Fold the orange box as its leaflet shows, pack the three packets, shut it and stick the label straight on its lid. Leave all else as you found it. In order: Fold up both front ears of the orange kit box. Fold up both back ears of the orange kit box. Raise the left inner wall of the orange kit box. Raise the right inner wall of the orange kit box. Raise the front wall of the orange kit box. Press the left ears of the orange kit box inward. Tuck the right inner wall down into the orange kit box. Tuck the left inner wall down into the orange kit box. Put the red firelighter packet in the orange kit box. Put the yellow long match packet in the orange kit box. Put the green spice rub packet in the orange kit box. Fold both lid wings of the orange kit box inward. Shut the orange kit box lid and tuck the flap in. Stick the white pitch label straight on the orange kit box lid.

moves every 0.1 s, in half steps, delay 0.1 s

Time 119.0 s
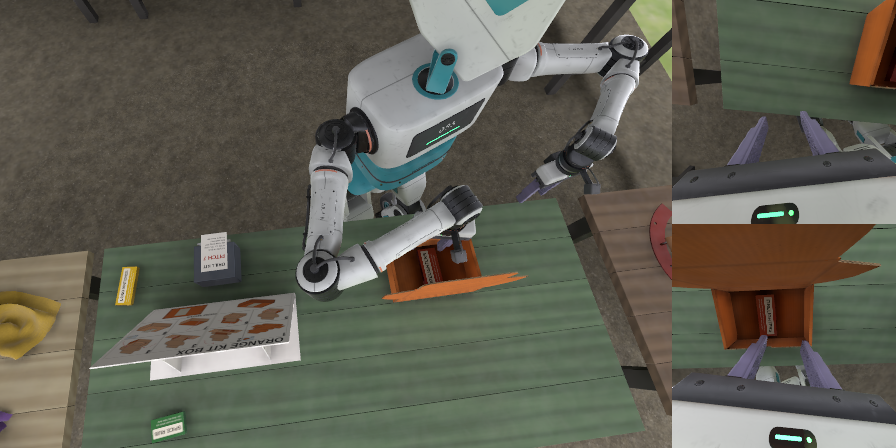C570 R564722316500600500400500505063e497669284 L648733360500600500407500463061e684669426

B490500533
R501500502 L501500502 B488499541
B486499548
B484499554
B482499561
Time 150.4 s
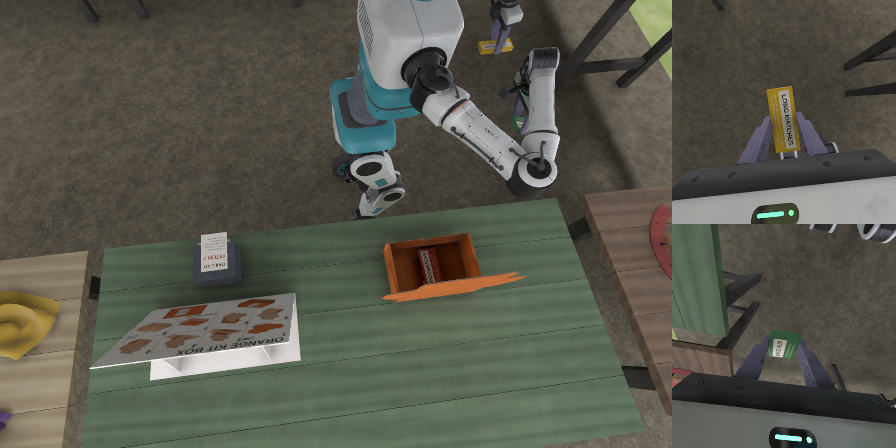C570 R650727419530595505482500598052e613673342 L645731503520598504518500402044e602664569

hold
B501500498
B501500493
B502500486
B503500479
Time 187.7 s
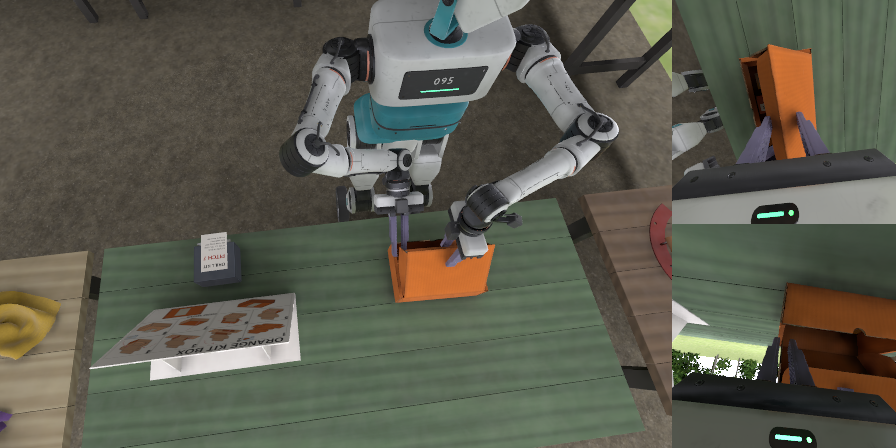C570 R550743318507560420599501510016e487662349 L579726311501599488509488401046e642662360

R440494528544488518500 L500502503497500500500
R404488494536478522500e371462573 L499508506490500498500
R385484468524468526500e354496590 L499516511482500497500
R386478454513456531500e381504591 L498524517473500496500
R395474449505446537500e415492583 L498532520468500496500
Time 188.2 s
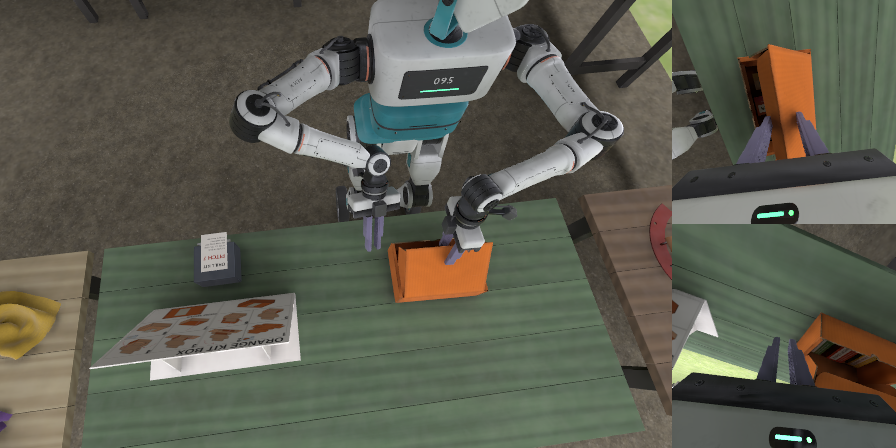C570 R528740319505582444593516532016e460653364 L579729313502597478509478403045e644662361

R405468451499438543500e441484572 L499538521463500497500
R421470461496440539500 L500540518463500497500
R457482479496464524500 L500538516466500497500
R486496493 L499534511472502497500
L499526508479502497500
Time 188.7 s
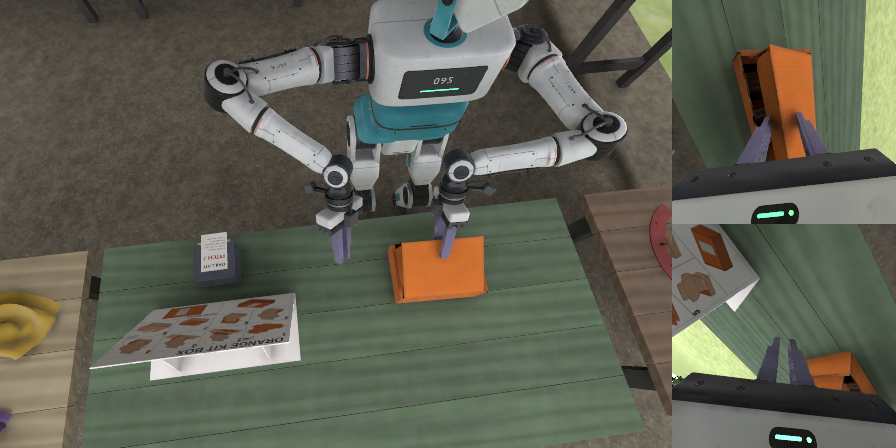C570 R509733309506584445564539567016e444651382 L579738318505584446508446416045e648663362

L499518506486500499500
R500500500501500502500 L500510503
hold
hold
L500502500500500500500
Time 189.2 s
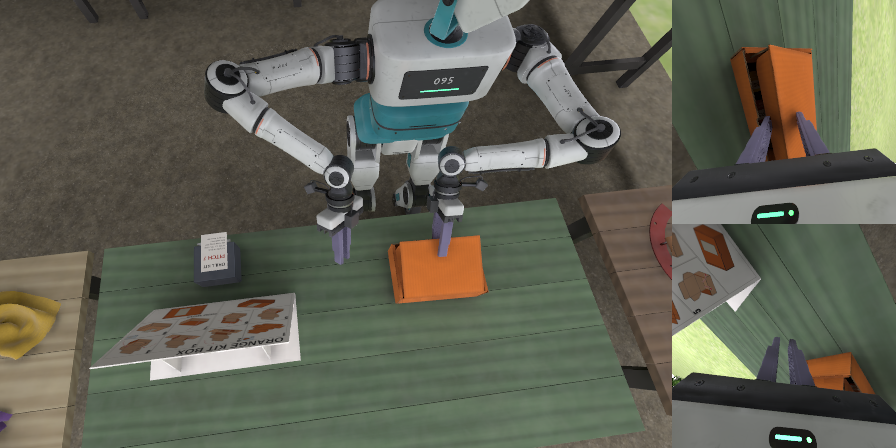C570 R509733309505584446563539567016e445651382 L579741319505579439507439421046e647666361

hold
hold
R453508515494490505519e451556554 L500502510521498501516
R408514530490482510500e416606611 L498502520539498504500
R383518537489478512500e421618646 L495498519545498504500
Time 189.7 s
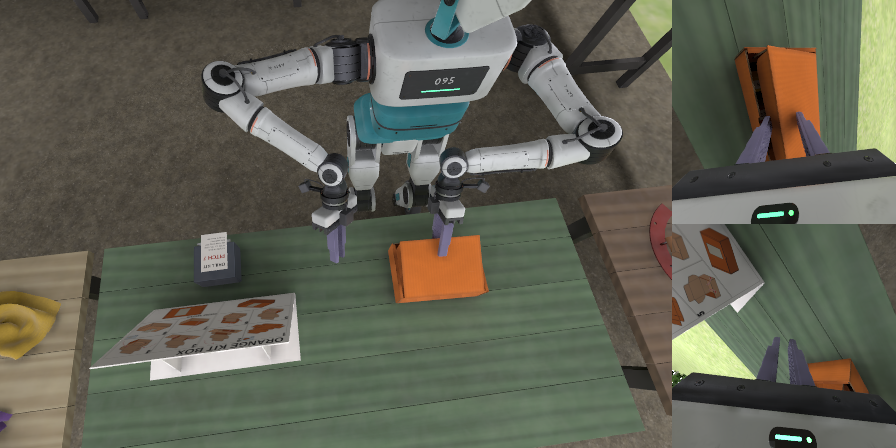C570 R503734311505583444559543569016e441655386 L579742320505585447508447416046e647666361

R386516537487478513500e448600654 L497498513546500506500
R386516535487478516500e472576655 L501500507546500506500
R387516536487478516500 L501504507546500506500
R384518536487480516500 L499512508546500506500
R387516536487480516500 L501518507545500504500
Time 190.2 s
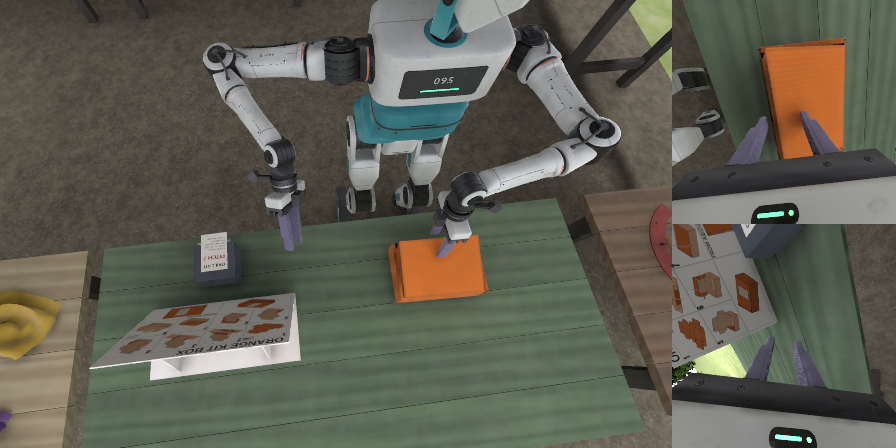C570 R472738322508576436538557573035e429680427 L578742324501599488510487401061e647667361

R387516536488480517500e524518602 L499522506539500504500
R387516536488480517500e526512582 L498522504528500503500
R387516536488480517500e524502566 L500524503514500501500
R387516536487480519500e522504552 L501522502
R387516536487480519500e523524541 L501516502
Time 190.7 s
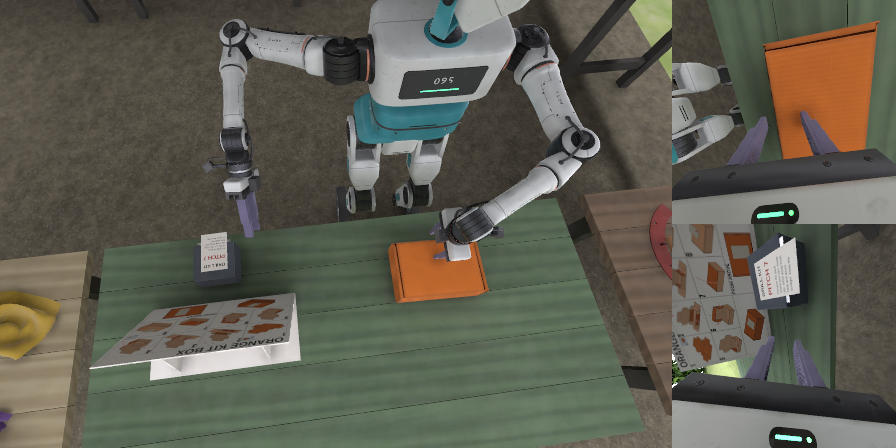C570 R441743332509570429515569570035e436684453 L578746325498599514510514402062e640673359

R387514536487482519500e523542528
R389516535487482519500e520550515 L501504502502500499500
R397514533488482517500e516552500
R438510520492488512500
R481504505
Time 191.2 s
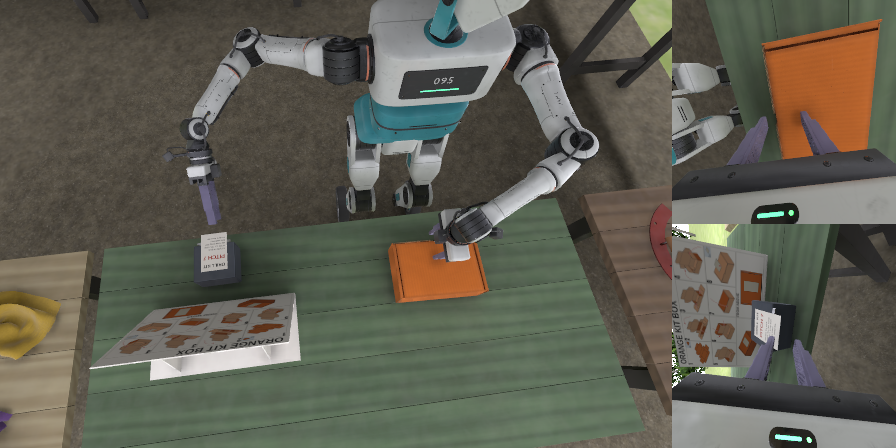C570 R412747342511563423493578562035e442695459 L578747325498599514510514402061e640674359

hold
R500500500
R501502494 L501500502502500499486
R504510468 L501480502
R508516441 L509460498499500498500
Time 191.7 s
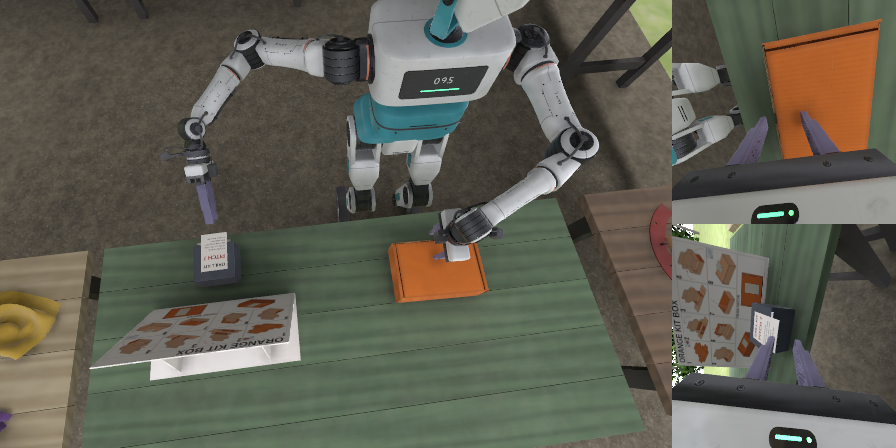C570 R411747341511562423491578562035e442697458 L578747325498599514510515402061e640674359

R510512440 L549458478494500499500
R509504454 L593470459492500499500
R504498476501500502500 L615476451489500499500
R502498493 L615478451487500497500
L614478450487500497500
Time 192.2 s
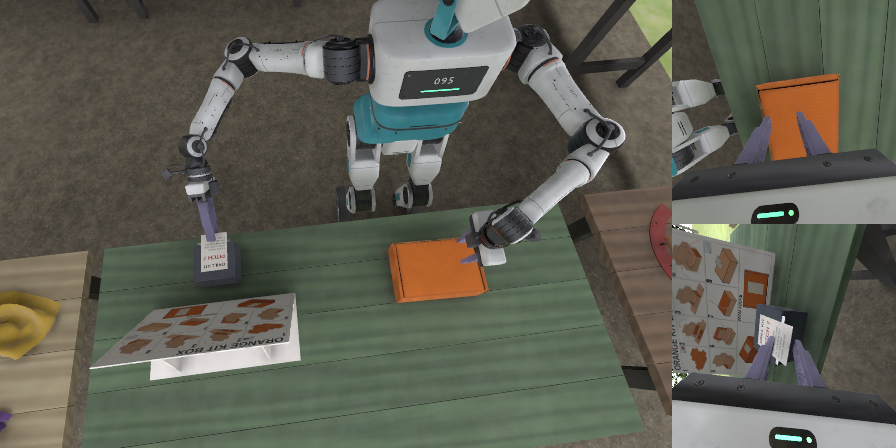C570 R413749329511563423491578562035e437695449 L598738316499600507510507401047e651669362

L607480453489500499500
L567488471493500498500
hold
L500498500
hold
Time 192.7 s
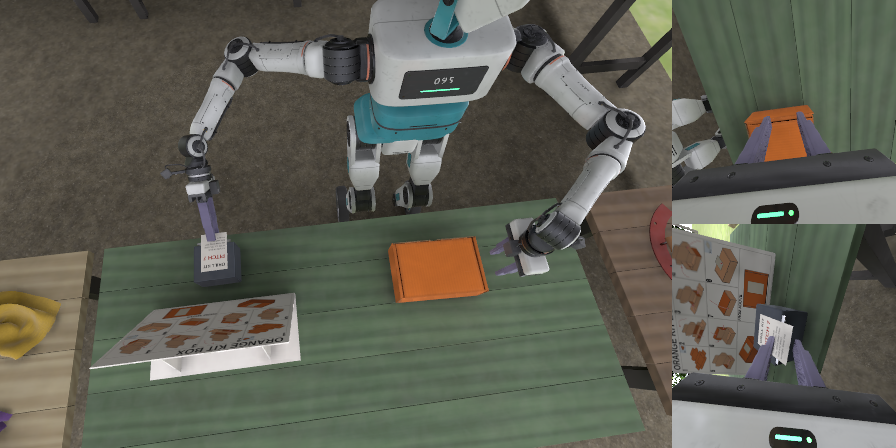C570 R413749329511563423491578562035e437694449 L616734308500600500510500401047e662667367

R500500500500500500465
hold
hold
hold
hold
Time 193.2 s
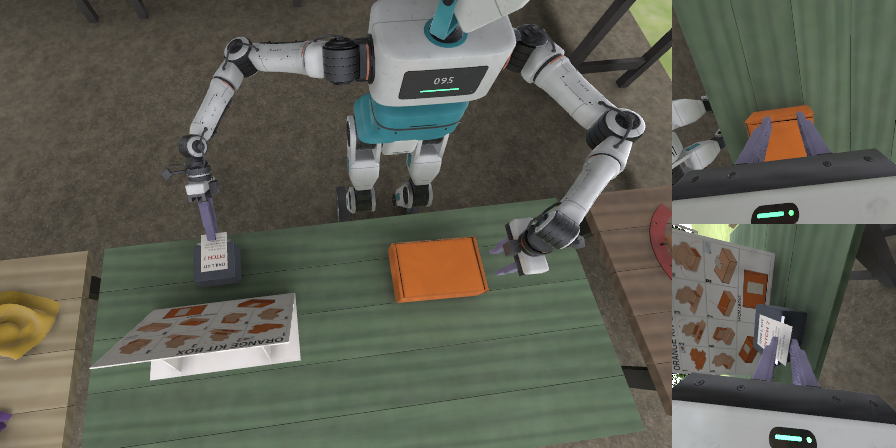C570 R413749329511563423491578562012e437694449 L616734308500600500510500401047e662666367

hold
R498512501
R500504503
R498488507
R497466515e500490510
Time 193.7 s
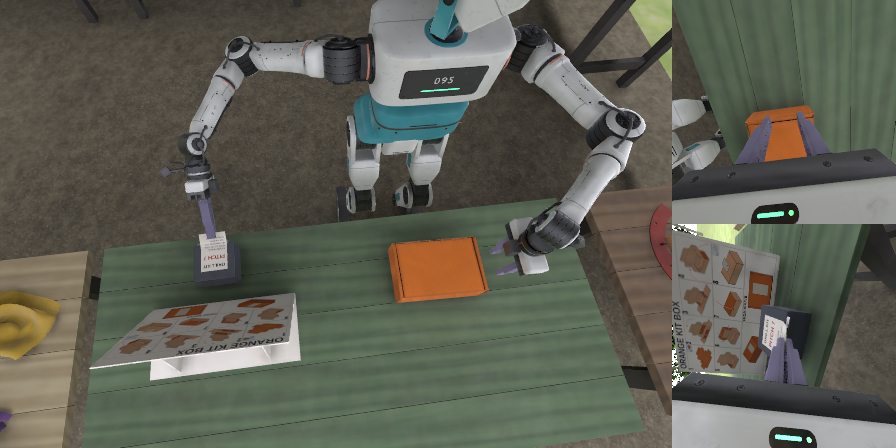C570 R413746329510561422491579560001e437695449 L616734308500600500510500401047e662667367

R499440524
R509416521
R527418514
R564446499e505484522
R602478486499500498500e505488519
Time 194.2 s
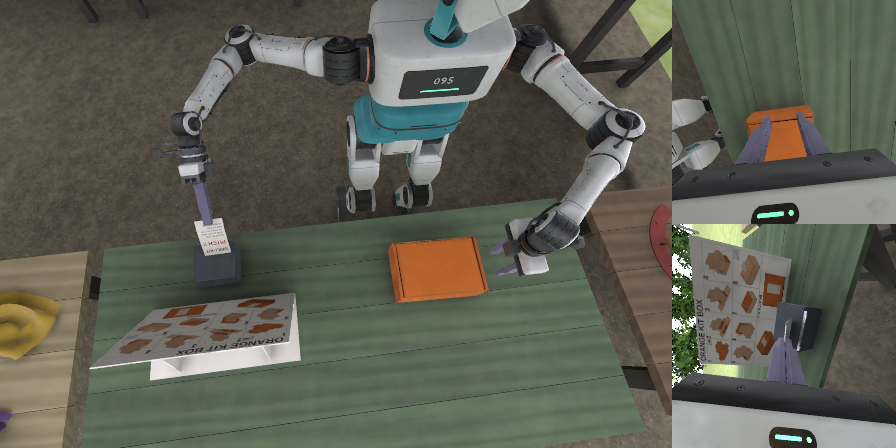C570 R417729333510563423491578562000e438689455 L616734308500600500510500401047e662666367

R619494477497500500500e502486512
R621498477497500500500e496480498
R621498477e490482485
R622498475499500498500e486494470
R617498463e477498447
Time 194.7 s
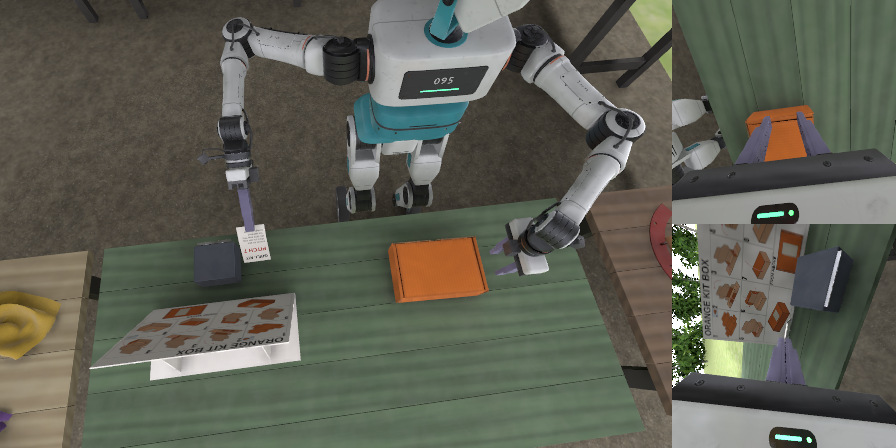C570 R449727327510562422491578561000e437685456 L616734308500600500510500401047e662667367

R609496449497502497500e472498416
R602498439e472494391
R601496434
R604496437497500500500
R608496445
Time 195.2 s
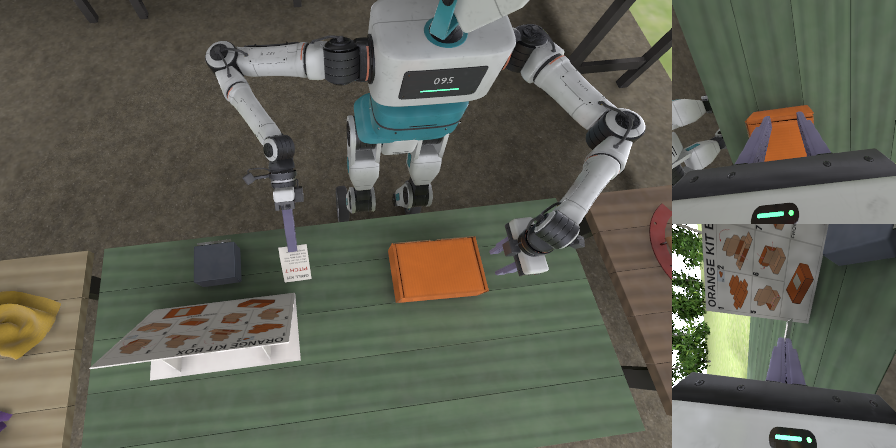C570 R478726312510561421492579560000e430682431 L616734308500600500510500401047e662666367

R612496454497502500500
R616496464e535450351
R621496477
R623498492 L500500500
R623494505499500498500
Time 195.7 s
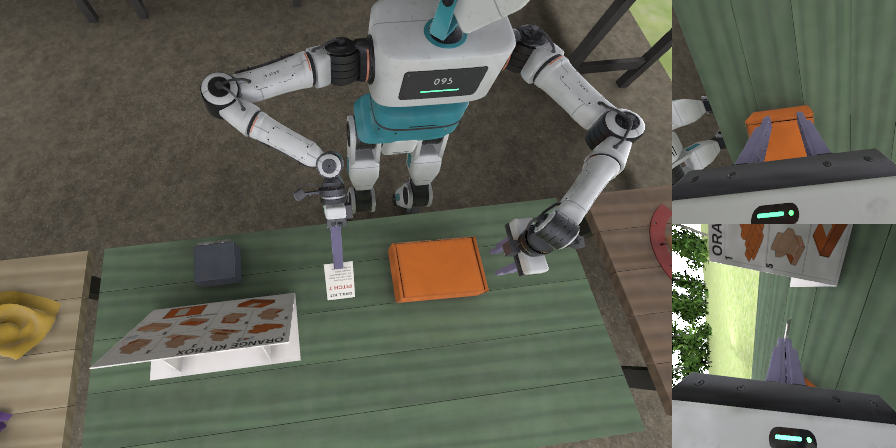C570 R510725302509560420492580559000e436668391 L616734308500600500510500401047e662667367

R622496516499500498500e587482389
R622496521497500500500e602484395
R620496523497500500500e618480405
R621496517e627486418
R621496509499500498500e627496434
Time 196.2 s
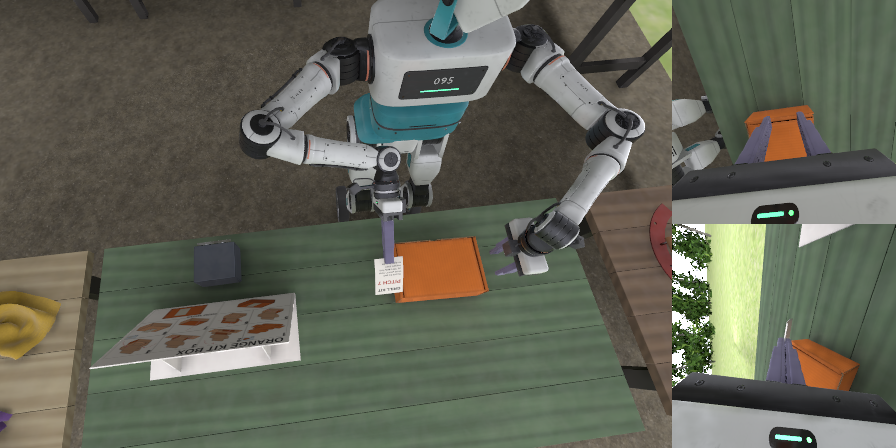C570 R543724306508558419493581558000e462663360 L616734308500600500510500401047e662667367

R621498496499500498500e629506448
R620500492e624508462
R616502518e622508475
R601506547
R559504540
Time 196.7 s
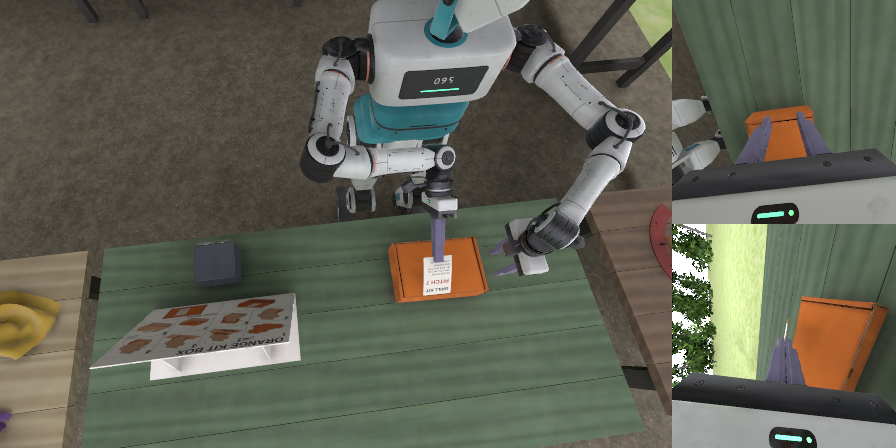C570 R575725308508558419494582557000e496663347 L616734308500600500510500401047e662666367

R520500515
R500500500500500500500
hold
R500502500
R500512497
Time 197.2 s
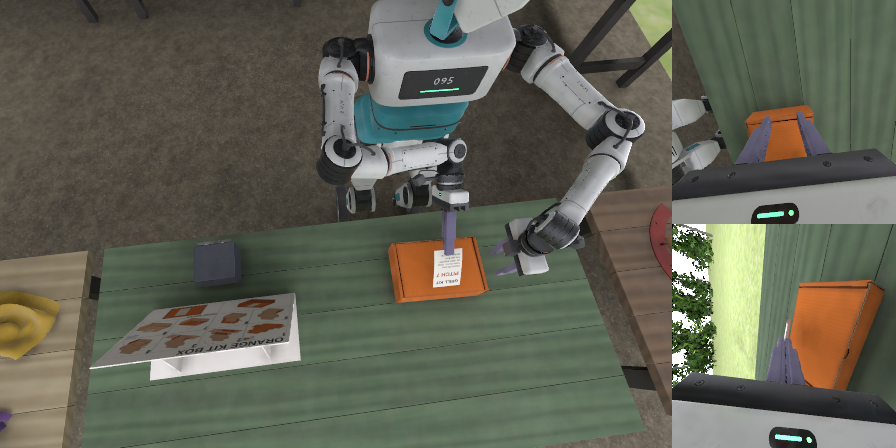C570 R580725311508558419494582557000e505665346 L616734308500600500510500401047e662667367

R501526494
R499532506
R498536520 L492502499
R498542525 L452506493
R496548527 L409512487
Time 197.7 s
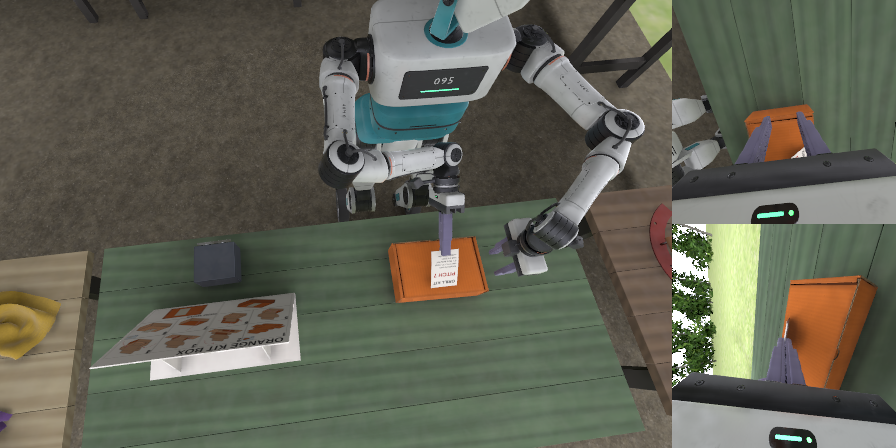C570 R580732314508558419494582557000e506669346 L614734308500600500510500401047e661667367

R497552521 L388514484500502500500
R497546515 L388518484
R499528508 L396532484
L410548489
R500500500500500500500 L445554493
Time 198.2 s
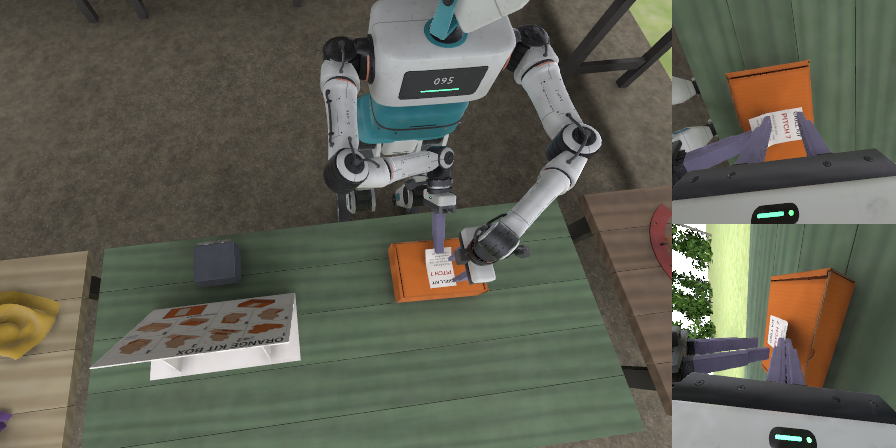C570 R579743318508557419494582557000e509676346 L585741304500600501509501400047e638670359

L483550498
L502530499
R502496499
hold
hold
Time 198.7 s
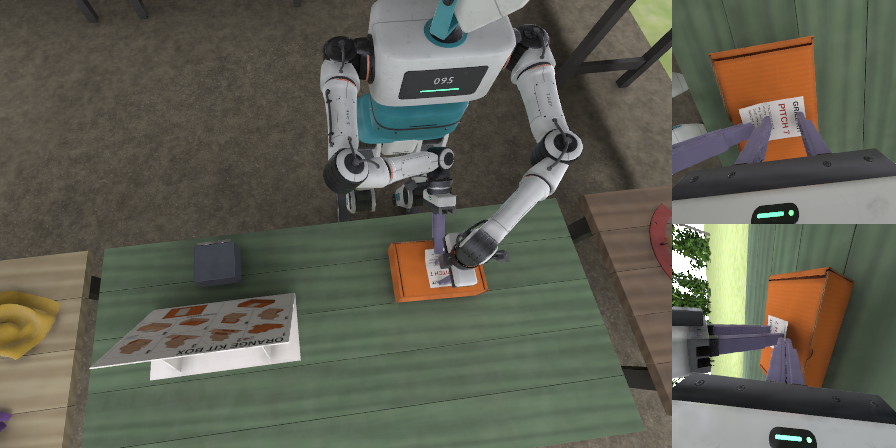C570 R579744318508558419493581558000e509676346 L581748304500600501509501400048e631674358

R502492499497500500516
hold
hold
hold
hold
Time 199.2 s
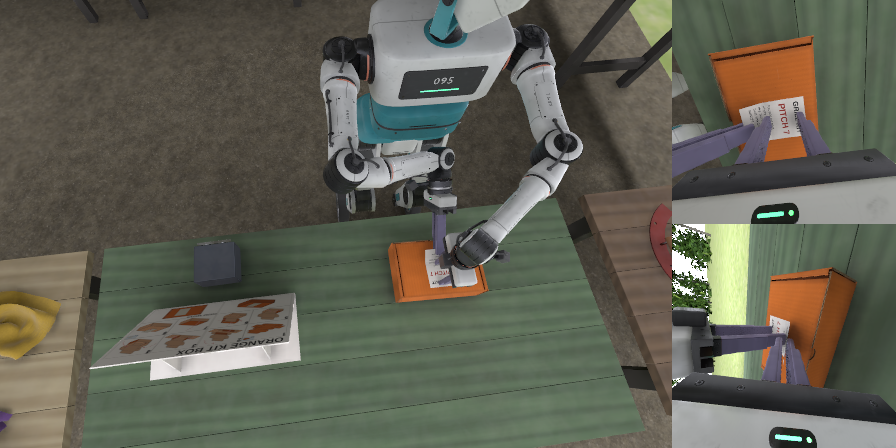C570 R579743317508557419494582557016e509676346 L581748304500600501509501400047e631674358

hold
R497498513503500500500 L504510499
R496486527511500501500
R479472531529502504500 L504502499
R449458526553502508500 L504488499
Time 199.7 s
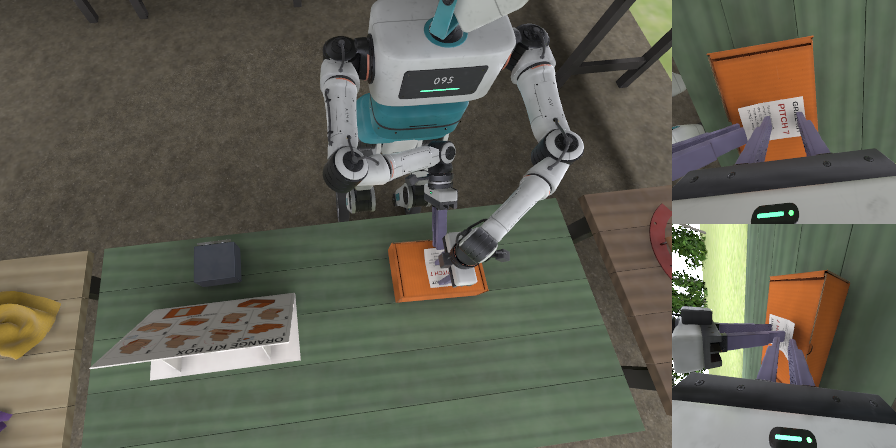C570 R579740322508562422493578562016e509675346 L581748304500600500509500400047e632674358

R426452517556500505500 L502480509
R409452506543500501500 L497484528
R398460493527500501500 L497502531
R395468486517500502500 L500522516
R394476481510500502500 L500526503
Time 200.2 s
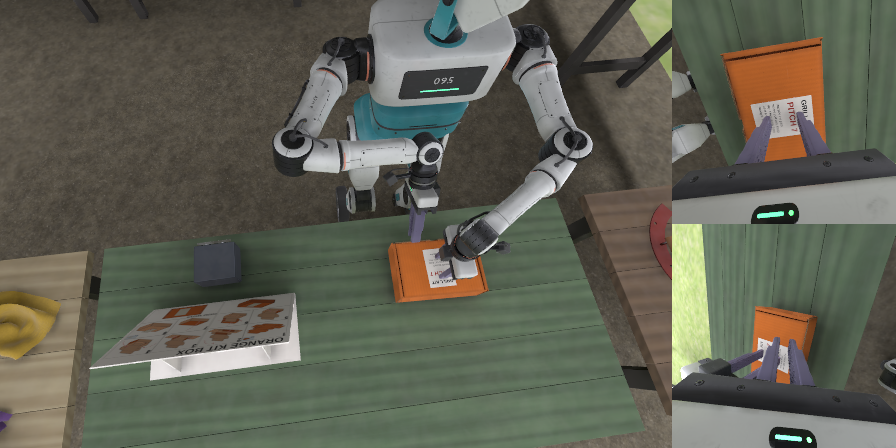C570 R556728324505587450491550586016e481664351 L581746308500600500509500400047e636673359

R391482481e396492560 L500514500
R391486478e403496567 L500502500
R390488477 L500486500
R415490482 L498480510
R459494495e473504527 L497484528e518482503
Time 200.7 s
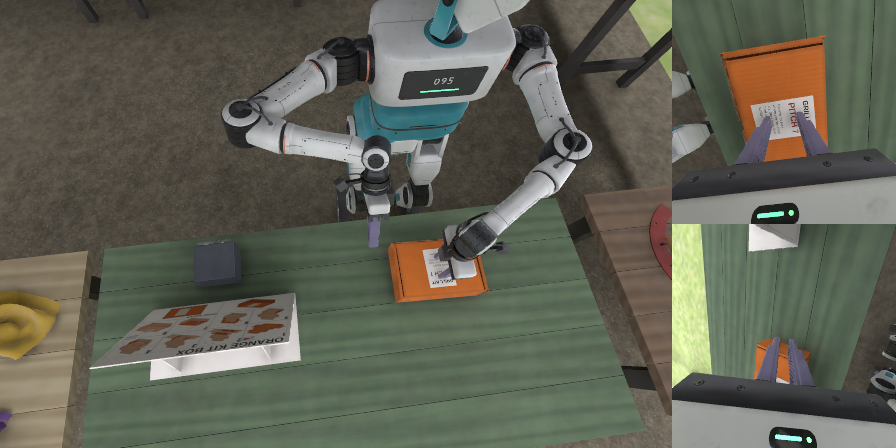C570 R526723318505588453491547588016e453663368 L580746308500600500509500400047e636674359

Re494500505 L499504530
R502502499 L500524516
L501528504
hold
L500508500
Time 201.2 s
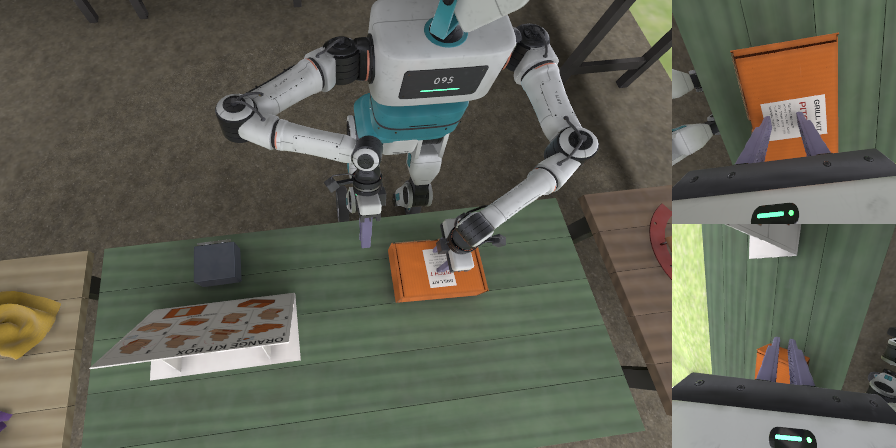C570 R524723318505588453491547588016e449664372 L580748313500600500509500400047e639673359

hold
hold
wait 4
R500502497500500500540 L500474500503500500533
R500502497500500500540 L504440502
R502500499500500500540 L528412508
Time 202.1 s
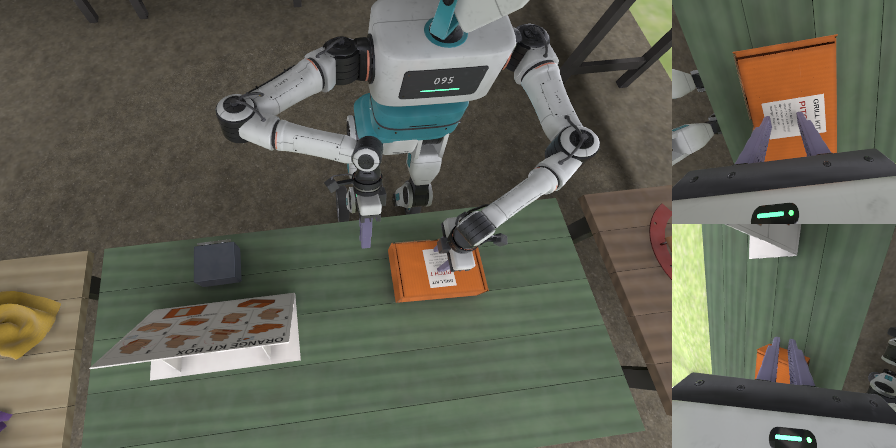C570 R524723318504588453491547588016e449664372 L580744313500600500509500400047e639672359

R501498502500500500540 L558408517500500500500
R501498502500500500540 L583424519
R500500500500500500524 L597446523
L607464523
L614476525
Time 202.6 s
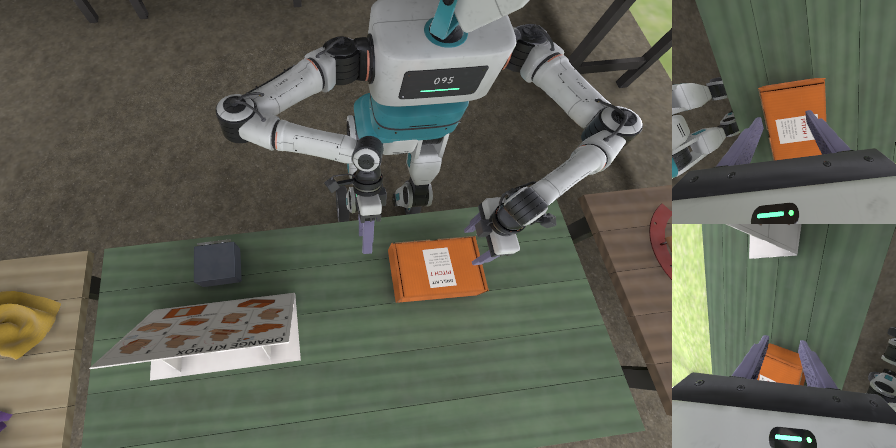C570 R524723318505588453491547588056e449664372 L600725318500600500509500400080e655662365

L617480525
L608480525
L567488515
L522496505
hold
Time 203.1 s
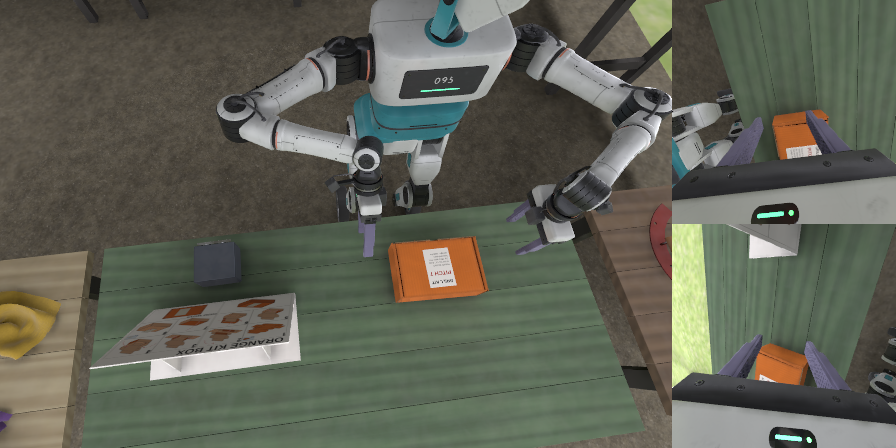C570 R524723318505588453491547588079e449664372 L625720323499600500509500400080e676661377

hold
hold
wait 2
R501500502
hold
hold
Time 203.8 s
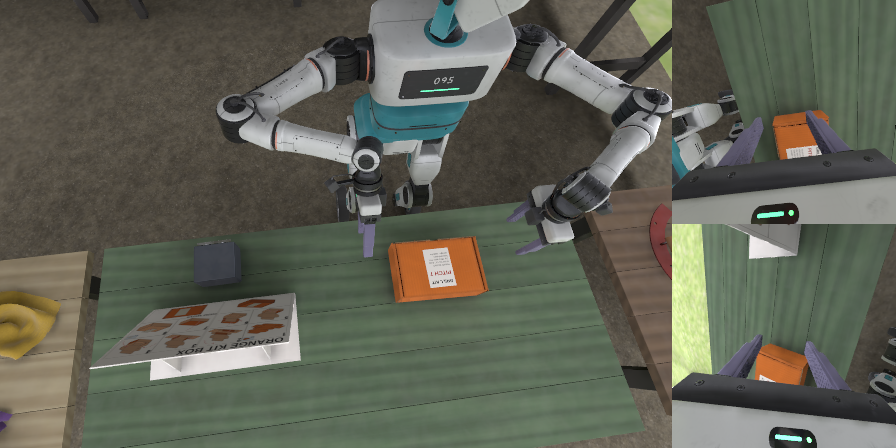C570 R524723318505588453491547588079e449664372 L624720323500600500509500400080e676661377

hold
hold
hold
hold
hold
